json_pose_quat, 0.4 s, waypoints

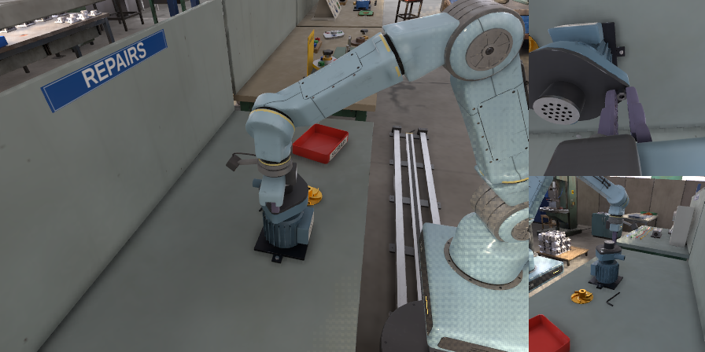R 540 132 180, 0 1 -100, -15 99 1, 12. Camera 388 629 648, 26 -75 -61, -96 -29 -6
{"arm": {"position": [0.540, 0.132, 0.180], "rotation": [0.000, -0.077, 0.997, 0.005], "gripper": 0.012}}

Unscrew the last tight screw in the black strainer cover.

{"arm": {"position": [0.539, 0.131, 0.180], "rotation": [0.000, -0.078, 0.997, 0.001], "gripper": 0.022}}
